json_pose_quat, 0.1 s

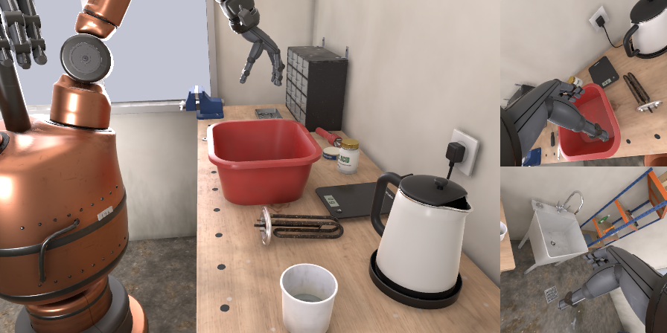R 476 -145 506, 0 0 -100, 97 -24 0, 81, tips 13 -10 103, 18 89 104, 3 90 105, -11 90 102. L 416 356 377, -7 -15 -99, -40 -90 16, 79, tips 13 6 104, 18 -85 106, 3 -85 105, -11 -86 102. Camera 915 -321 563, -56 71 -43, 79 62 -1
{"right": {"position": [0.476, -0.145, 0.506], "rotation": [0.000, 0.789, 0.615, 0.002], "gripper": 0.081, "thumb": [0.013, -0.010, 0.103], "index": [0.018, 0.089, 0.104], "middle": [0.003, 0.090, 0.105], "ring": [-0.011, 0.090, 0.102]}, "left": {"position": [0.416, 0.356, 0.377], "rotation": [0.080, 0.974, -0.209, -0.019], "gripper": 0.079, "thumb": [0.013, 0.006, 0.104], "index": [0.018, -0.085, 0.106], "middle": [0.003, -0.085, 0.105], "ring": [-0.011, -0.086, 0.102]}}

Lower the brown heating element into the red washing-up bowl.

{"right": {"position": [0.477, -0.145, 0.506]}, "left": {"position": [0.427, 0.355, 0.363], "rotation": [0.089, 0.988, -0.127, -0.024], "thumb": [0.013, 0.007, 0.105]}}
